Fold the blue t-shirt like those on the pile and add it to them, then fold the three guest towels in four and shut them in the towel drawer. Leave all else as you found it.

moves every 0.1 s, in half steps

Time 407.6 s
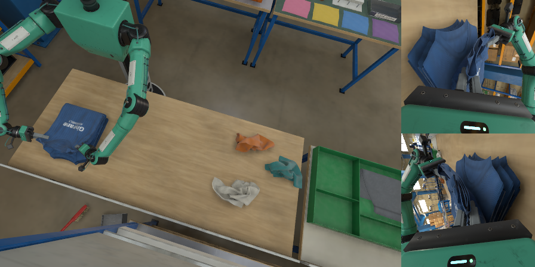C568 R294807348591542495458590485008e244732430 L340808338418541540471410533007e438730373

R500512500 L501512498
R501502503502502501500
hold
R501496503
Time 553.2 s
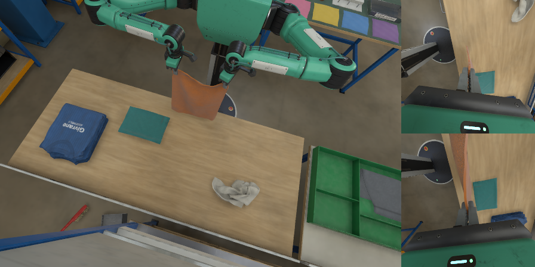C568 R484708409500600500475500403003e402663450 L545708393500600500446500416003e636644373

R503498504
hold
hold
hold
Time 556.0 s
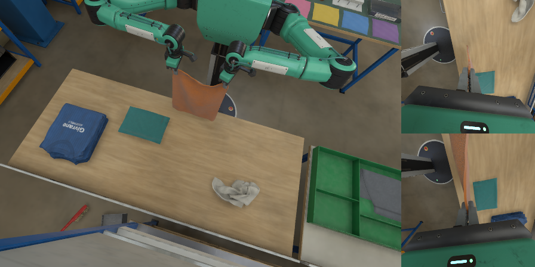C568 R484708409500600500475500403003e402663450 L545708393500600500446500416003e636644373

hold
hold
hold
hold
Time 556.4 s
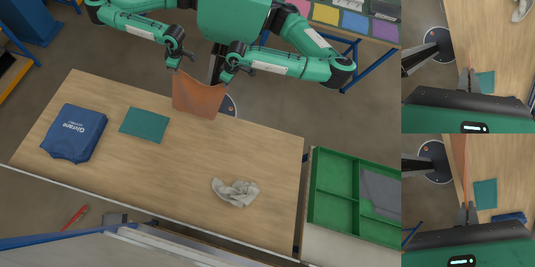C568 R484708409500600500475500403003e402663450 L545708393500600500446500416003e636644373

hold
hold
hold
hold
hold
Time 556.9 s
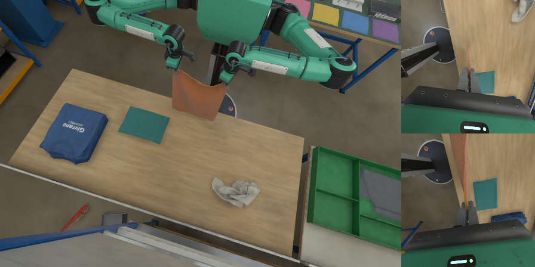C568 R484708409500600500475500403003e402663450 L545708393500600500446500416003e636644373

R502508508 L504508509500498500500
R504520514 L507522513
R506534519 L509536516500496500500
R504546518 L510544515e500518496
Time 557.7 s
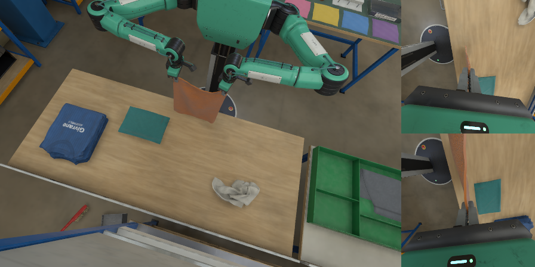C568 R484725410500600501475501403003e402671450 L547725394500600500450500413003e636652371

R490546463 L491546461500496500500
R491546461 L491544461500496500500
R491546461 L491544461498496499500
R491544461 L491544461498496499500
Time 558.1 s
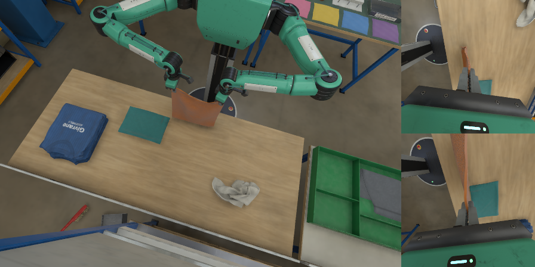C568 R482737400500600501475501403003e403676448 L544737384501600500453501412003e634659370

R490544460 L490544460499494502500e488522496
R490544460 L490542460
R490542460e515514481 L491542459500496500500
R491540459 L489542458500496500500
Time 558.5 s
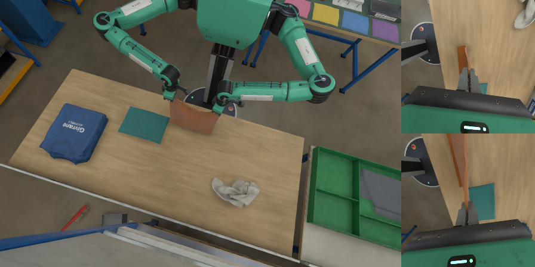C568 R479747391500600501475501403003e405680445 L542747374500600501456501410003e631664369

R489542458 L489542458499496502500
R489542458 L491542459499496502500
R489538458 L491540459498496499500
R491540459497500501500 L490540456498496499500
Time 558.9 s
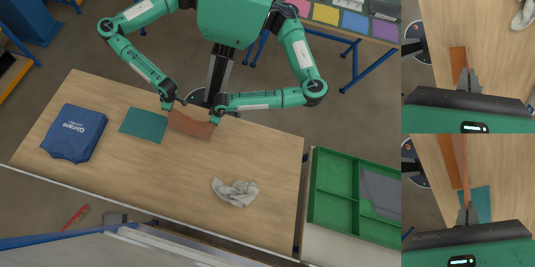C568 R477755382500600501475501403003e408684442 L540755366500600501458501409003e628670368

R489540458 L489540458499494502500
R489538458 L489540458499494502500e474524497
R492538457 L490540456
R490538456 L490538456499496502500
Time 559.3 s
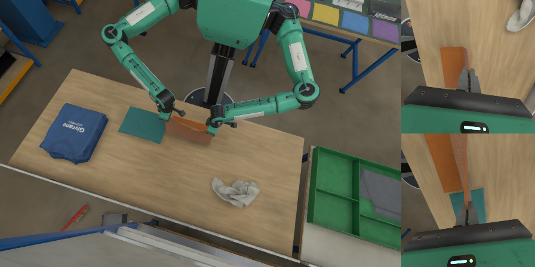C568 R474764372500600500475500403003e412688438 L537765356500600500462500408003e623675368

R489538458 L489540458499494502500
R489536458 L490538456
R489534458 L488536459498496499500
R491530461e528512474 L490532463
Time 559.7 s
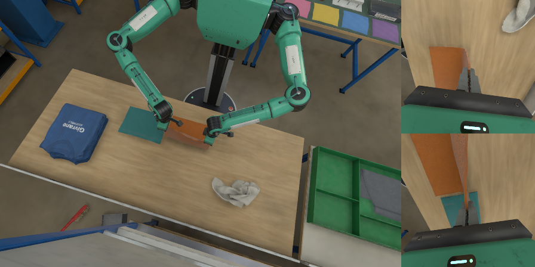C568 R471774361500600501475501403003e418693433 L534775345500600500465500406003e618681368

R493522471 L493526471499496502500
R495514479 L496516478
R499506490 L499506490
L500500500
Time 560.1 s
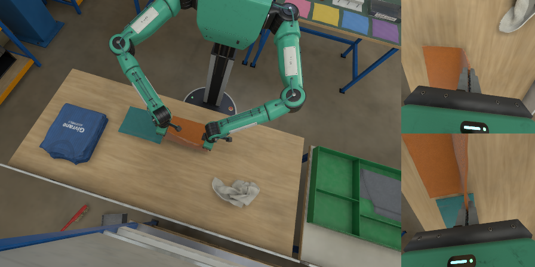C568 R470777357500600500475500403003e421694430 L533778341499600500467500406003e615685368

R501498503
hold
R501498503 L502498501
hold
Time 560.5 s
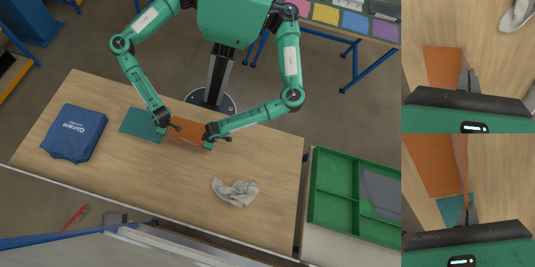C568 R470777357500600500475500403003e421694430 L533778341499600500466500406003e615685368

L502498501
L502498501
hold
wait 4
R501506510496502503500 L501506510496500500500e496498500
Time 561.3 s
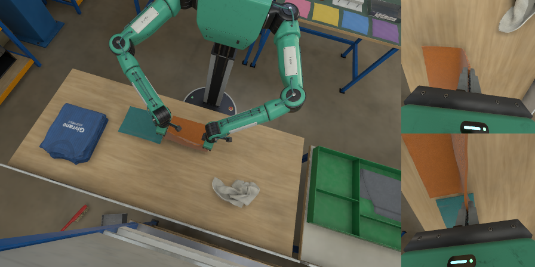C568 R470777357500600500475500403003e421694430 L533779341499600500467499406003e615685368

R503514520492502502500 L504514518493498501500e500498500
R504522530489500503500 L504522530490498501500
R503528536487500502500 L506528535486498504500
R508536541485500503500 L508534541486498504500
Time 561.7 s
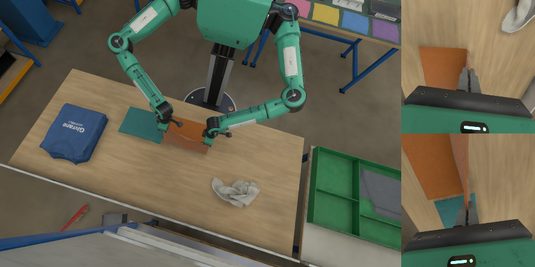C568 R471783364498600492475491404003e417696435 L534784347498600491468491406003e616685368

R507538542484500505500 L509538541484498505500
R508538543484500505500 L508540541484498505500
R507538542484500505500 L509540541484498505500e516552513
R508538543482500504500 L509540541484498505500e529576522
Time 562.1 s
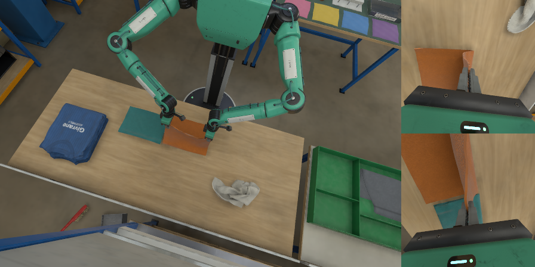C568 R472792373494598479475479405003e414701441 L535793356494598479470479407003e620692370

R508536543482500504500 L508540543484498505500e539602537
R508538543484500505500 L509540541484498505500e544620553
R508538541484500505500 L510540540484498505500e540622565
R508540541482500504500 L510542540484498505500e534608568
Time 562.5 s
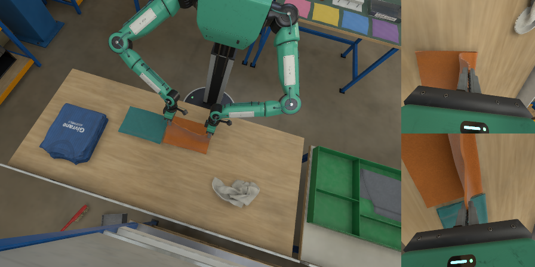C568 R474801381491594467476466409003e412707448 L537802365491594468472467410003e629716381

R508540541484500505500 L510542540484498505500e526596569
R509538541484500505500 L510542540482498504500e522584569
R509538541484500505500 L509540541484500505500e518574567
R509540541485500503500 L508540541484500505500e516566568
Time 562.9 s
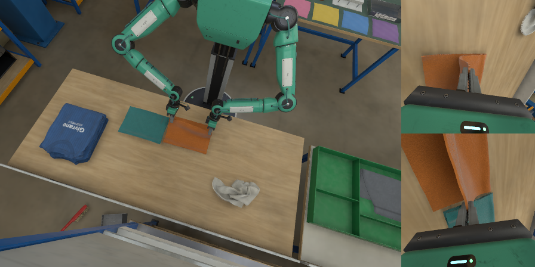C568 R475810390488589457477455414003e412715454 L538811373489590457474456414003e634734396

R508540541485498503500 L509542539484500505500e512562570
R507538538486498504500 L509540539485500503500e511556567
R509534534486500504500 L509536534487500502500e509548564
R508526527489500503500 L506528526489500503500e505536553
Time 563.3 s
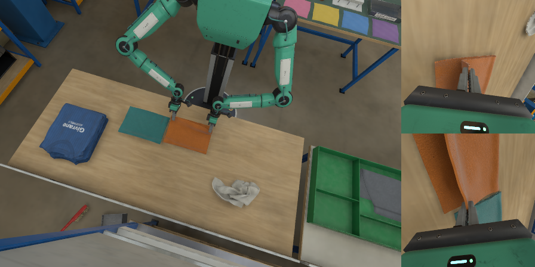C568 R477818398487584448479446418003e414722461 L540819381487585449475447419003e637747411

R506518519492500502500 L503520520492500502500e504524539
R503508511 L503510511495500502500e502514522
R502502505 L503502504
hold
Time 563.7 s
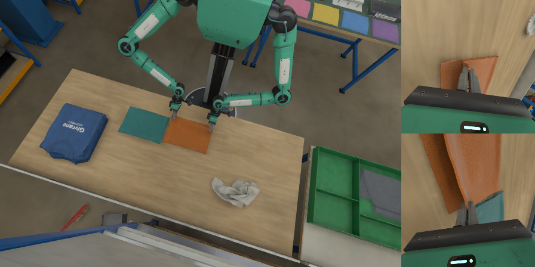C568 R477820400486583446479444420003e415725463 L540821383486583446476444421003e637750416

hold
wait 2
R500498500
R498498499
hold
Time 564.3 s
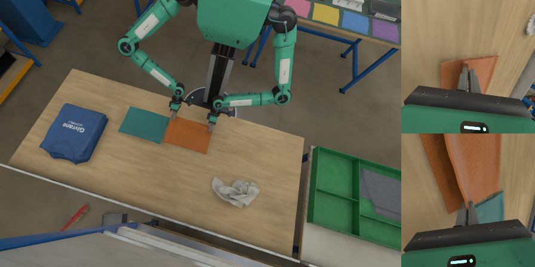C568 R477820399486583446479444420003e415725463 L540821383486583446476444421003e637750416

hold
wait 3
R501500503 L502500505
R503504504497500501500 L503504511498502499500e502508517
R503508506 L505508516498504499500e504514527
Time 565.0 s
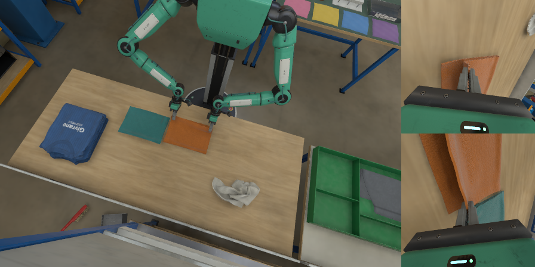C568 R477820399486583446479444420003e415725463 L540822383486583446476444421003e638751418

R502510508497500501500 L507512520499504497500e504514527
R501512510497500501500 L507514520498504499500e502514526
R501514510497500501500 L506514522498504499500e502514526
R502514508497500501500 L506514522497504496500e502514526
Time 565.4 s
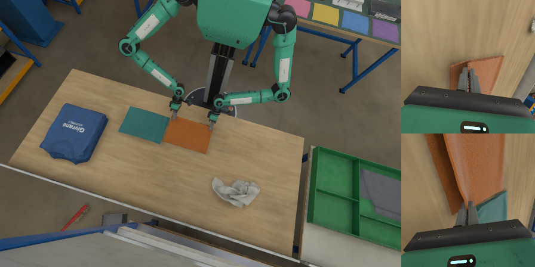C568 R477823401486582445480443421003e416727464 L542825388485582445472444422003e639754424

R502512508497500501500 L505512521497504496500e500512525
R501508507497500501500 L505510516e500510525
R502506505497500501500 L505508512498502499500e502508522
Le501506512
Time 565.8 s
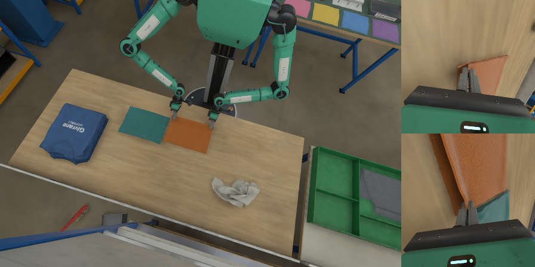C568 R477826402485581443480442421003e417728465 L542827391486582445470443423003e639756429

hold
hold
L501498503
hold
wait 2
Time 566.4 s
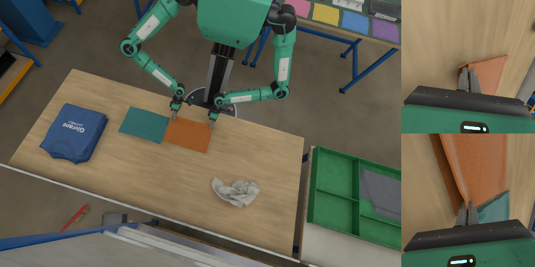C568 R477826402485581443480441421003e417729465 L542828391486582444469443424003e639757430

L501500503
hold
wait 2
R501496503500500500511 L502496501500500500510e501502507
R501492503500500500517 L502492501500500500516e501504514
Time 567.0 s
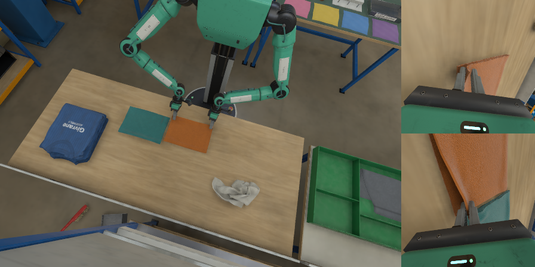C568 R477826402485581443480442421006e417728465 L542827391486582445469443424013e639757431

R502492501 L501492503e500506516
R502494501 L501494503e500506516
hold
R501496503 L502496501
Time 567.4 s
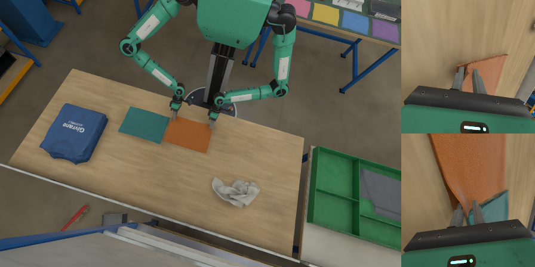C568 R477825402485581443480442421020e416728465 L542826392486582445469443424019e639758434

R502492505 L502492505e502502508
R503486511 L503486511500500500503e506506519
R507476517 L506476519e508508532
R508468523499500502503 L508468523e509510541
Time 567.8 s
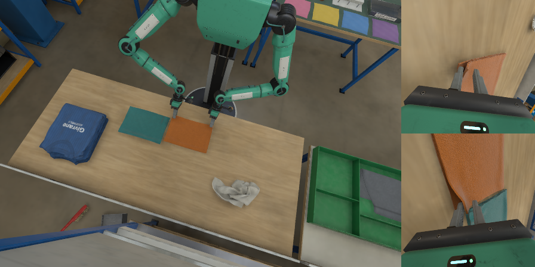C568 R478821405485581443480441421020e415727466 L543822394486582445469443424022e641759438

R507466524 L507466524e509510546
R506466526 L507466524e506510549
R507466524 L507466524e505510550
R506468522 L506468523e502510547
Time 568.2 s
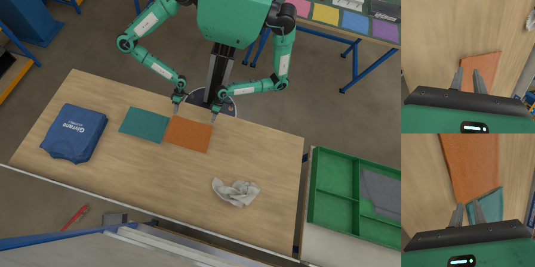C568 R479815410485581443480441422023e412725468 L544816398486582445469443424022e642761448

R506474519 L506474519e502506530
R504482514 L504482514
R503490506 L503490506
hold
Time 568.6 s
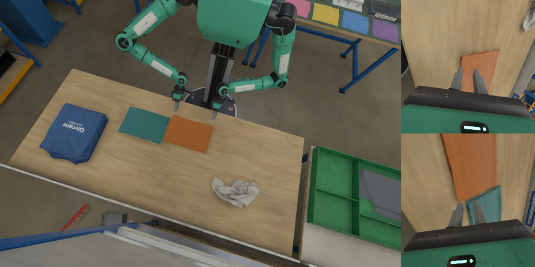C568 R480811412485581443480441422023e411724470 L545812401486582445469443424022e643762453

hold
hold
L511494488500500500503
L523486469
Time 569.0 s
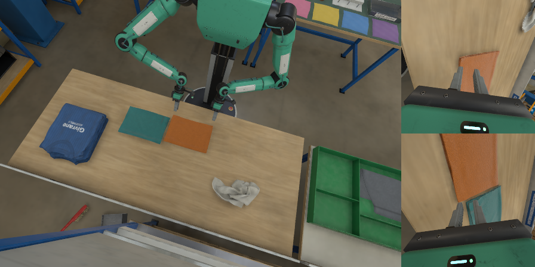C568 R480811412485581443480441422023e411724470 L547811399486582445469443424025e643762452

L535482453497502501500
L544480440496504500500e537476461
L550480429e541472454
L554480422496502498500e540470456
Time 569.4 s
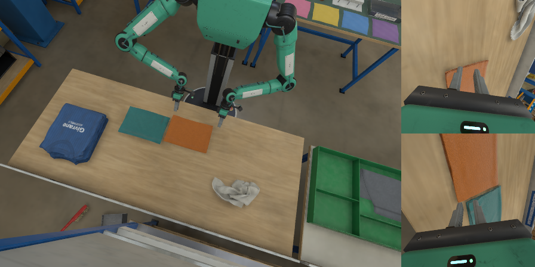C568 R480811412485581443480441422023e411724470 L556808385485581443468442426025e651757445

L553482419496504498500e538470459
L553486419496504498504e536468458
L553488419e534468459
L551492418496502500505e529468463
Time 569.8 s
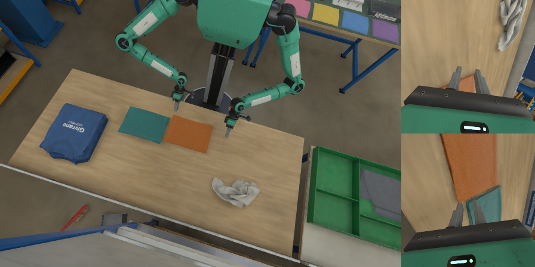C568 R480811412485581443480441422023e411724470 L567805367485580441465440428030e659750436

L550494416496502500500e525468466
L549496417496502500500e521470466
L548502419
L549506417496500500500
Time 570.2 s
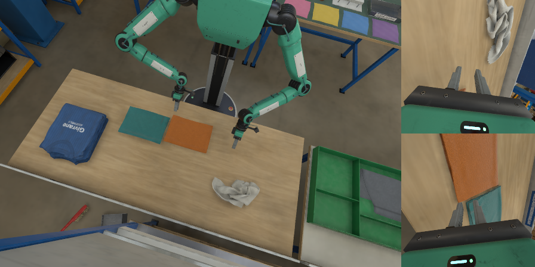C568 R480811412485581443480441422023e411724470 L578806348484578440464438430030e664744429

L546510416
L545516417496500503503e499482468
L544520419495500502500e495484468
L543524421
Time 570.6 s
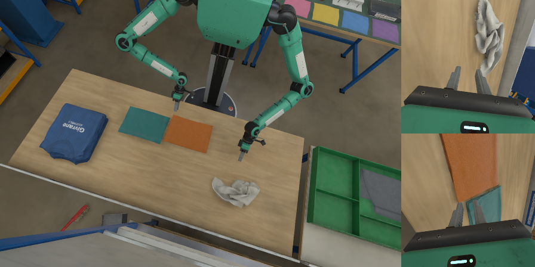C568 R480811412485581443480441422023e411723470 L587809332484576437465436432033e664740423

L538526425497500501500
L532524433496500503500
L527520446
L518514462497500501500
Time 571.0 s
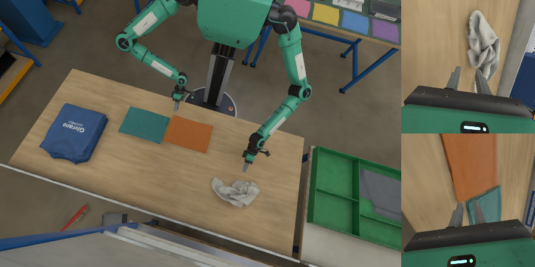C568 R480811412485581443480441422023e411723470 L595816316483575436465435433033e660739417

L510506482
L502500496498500499500
L501498503
hold
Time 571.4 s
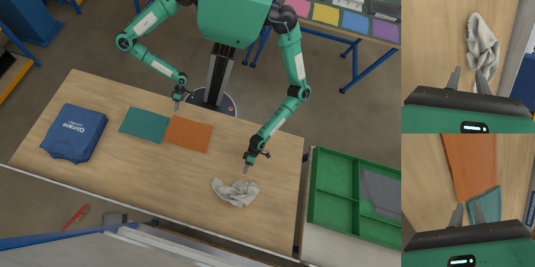C568 R480811412485581443480441422023e411723470 L595817314483574435465434433033e659739416

hold
L500498500500506496500
L500498500500510491500
L502496501499514488500e505480478
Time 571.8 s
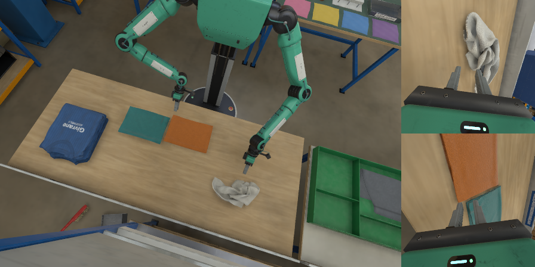C568 R480811412485581443480441422023e411723470 L595817314483575436459436435033e659738415

L501496503501520485500
L500494500501524482500
L500496500502524480497
L498498499502524480500
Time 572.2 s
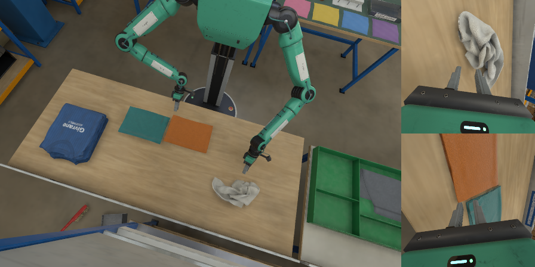C568 R480811412485581443480441422023e411724470 L595816314483578440440443444030e661733410

L497496496502524480500
L497496496500524479500
L499496497500526479500
L499498497502526480500
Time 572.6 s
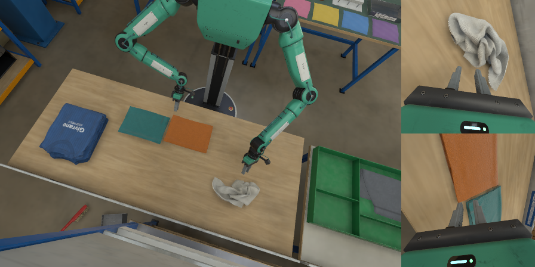C568 R480811412485581443480441422023e411724470 L595816313484581443422454457030e660729405

L498496495502524480500
L497498496502524480497
L497498496502524480500
L497498496502526480500
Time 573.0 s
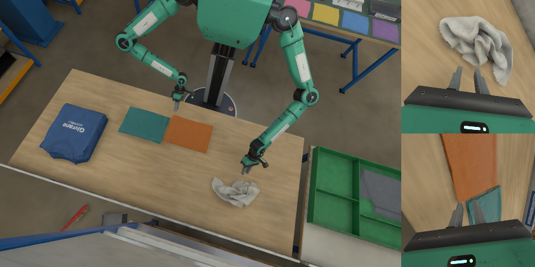C568 R480811412485581443480441422023e411724470 L594816311486584447410467473027e659725400

L498498495501526482500e487480473
L498500495501526482500
L498500492500528484500
L495504493500528484500
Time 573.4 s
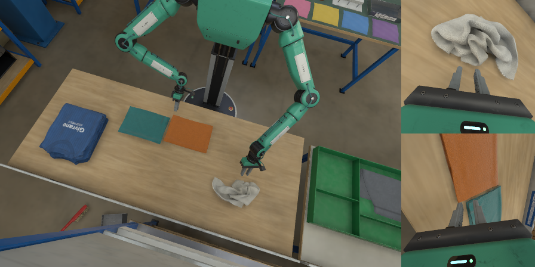C568 R480811412485581443480441422023e411724470 L594817309486586450402479492027e656721396

L496506491500526484500
L494506490500526484500
L497506489501526482500
L497508489500526484500
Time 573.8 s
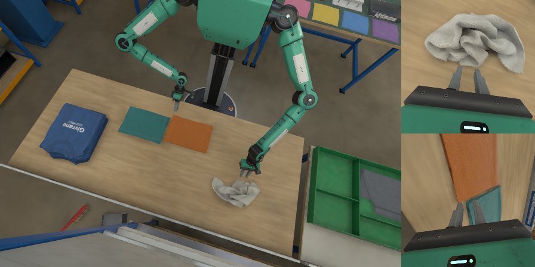C568 R480811412485581443480441422023e411724470 L593819307487587453401492512027e652720392

L496506491499524486500
L497504494499518488500e476492482
L498502495500512491500
L499500497500506496500
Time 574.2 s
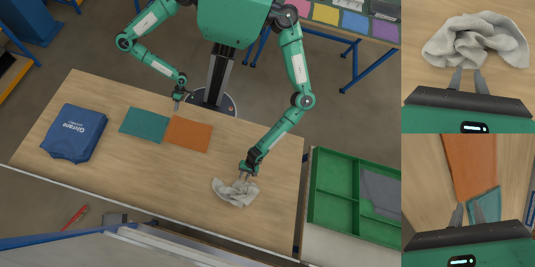C568 R480811412485581443480441422023e411724470 L593821304488588454403500525027e648718389

L501500503
L501498503500500500500
hold
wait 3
L498496504
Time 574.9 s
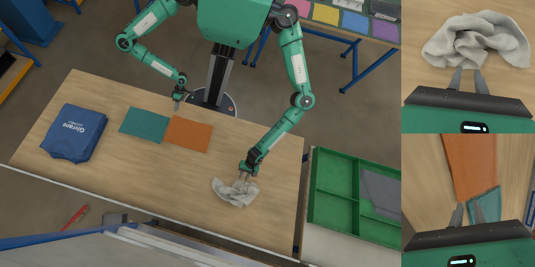C568 R480811412485581443480441422023e411724470 L593821304488588455403500525027e648718389

hold
hold
hold
L500504500501498503500
L498510499501494503500
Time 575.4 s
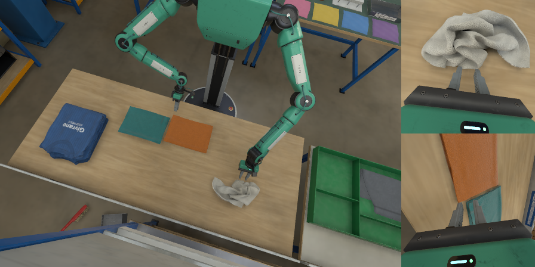C568 R480811412485581443480441422023e411724470 L592821304488588455403500525027e647718389

L495516497502488505500
L493520492502484508500
L494524490501486507500
L497522489500490504500
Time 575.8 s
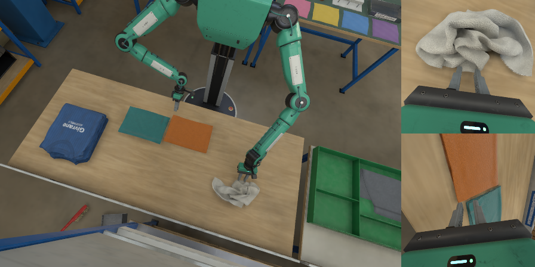C568 R480811412485581443480441422023e411724470 L591826302488588455401494515027e642722389

L498516492501494503500
L497510496501496503497
hold
L499498502
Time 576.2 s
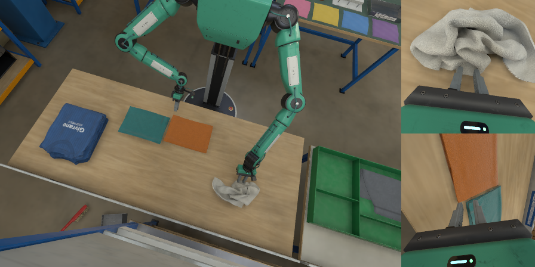C568 R480811412485581443480441422023e411724470 L591829301488588455401492511024e638724389

hold
hold
L501498503
L501498503500500500503
hold
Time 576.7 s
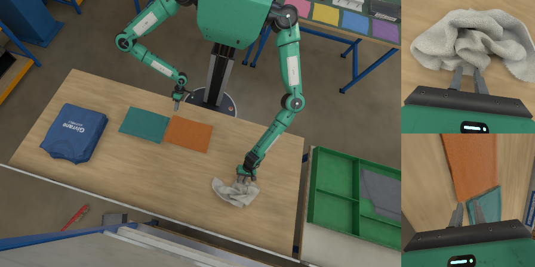C568 R480811412485581443480441422023e411724470 L591829301488588455401492511027e638724389

L501498503500500500497
hold
hold
L499498502
